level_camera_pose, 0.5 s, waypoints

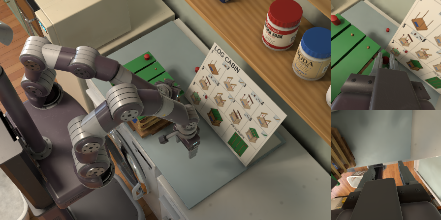R 33 1480 719, -1 100 0, 57 1 -82, 68. L -7 1492 987, 30 71 64, 91 0 -43, 21. Base. Camera 1694, -2 86 51, 100 3 0
R508870430499600500557501418068 L498873497530571564591500457021 B500500500

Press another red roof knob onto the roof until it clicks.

L498873497530570564590500457034
